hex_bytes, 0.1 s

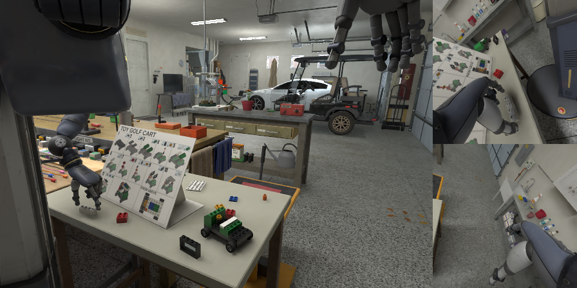R 217 -27 400, 0 100 0, 92 0 40, 96, tips 15 -12 123, 21 106 124, 4 106 125, -13 107 122, -28 104 102. L -437 423 788, 0 100 0, -95 0 32, 51, tips 15 -1 124, 15 -93 125, 7 -43 74, -10 -40 66, -21 -39 59. Base. Camera 458, 0 25 97, 100 -1 0

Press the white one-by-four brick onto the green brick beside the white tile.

8008008008008008000008008008008008008008008008008008008008008008007FB7FD83280080080076A800800800800800800800800800800800800800800800800800800
